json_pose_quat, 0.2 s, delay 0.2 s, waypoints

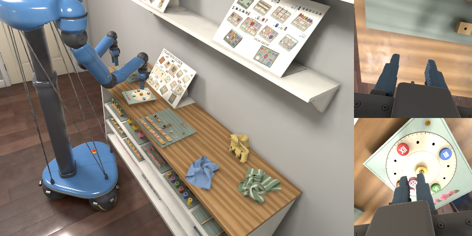R 475 94 892, 0 -1 -100, -34 -94 1, 15. L 336 472 904, 6 4 -100, 25 -97 -3, 44. Base. Camera 117 -1449 1862, 31 73 -61, 94 -32 10
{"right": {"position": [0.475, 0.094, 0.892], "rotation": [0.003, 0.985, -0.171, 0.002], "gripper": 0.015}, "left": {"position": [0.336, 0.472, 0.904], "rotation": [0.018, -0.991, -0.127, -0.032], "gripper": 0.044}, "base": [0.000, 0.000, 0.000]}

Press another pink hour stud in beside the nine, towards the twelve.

{"right": {"position": [0.485, 0.131, 0.858], "rotation": [0.000, 0.983, -0.183, -0.001], "gripper": 0.000}, "left": {"position": [0.337, 0.472, 0.904]}}
